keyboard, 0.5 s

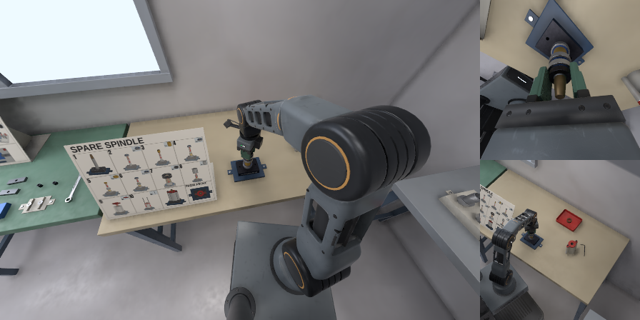R 33 502 401, 0 100 0, 45 0 89, 34. Base. Head 5 54. Camera 633, 0 81 59, 100 0 0

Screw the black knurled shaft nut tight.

> q10 z15
